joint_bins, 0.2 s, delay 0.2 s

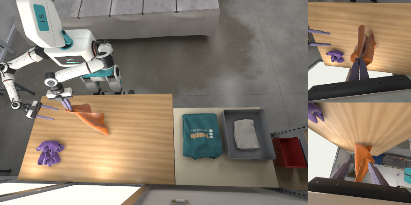R joints 80 70 -98 92 -16 53 79, 487 -193 197, 17 92 -34, -99 16 -6, 69. L joints 126 22 -98 88 -71 84 -103, 506 47 377, 31 -10 -95, -16 97 -16, 4. Torso joints 379. Base. Camera 844 684 1316, -36 -8 -93, 0 100 -8

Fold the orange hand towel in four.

128 128 128 128 128 128 128 137 128 128 128 128 128 128 128 0 128 128 128 128
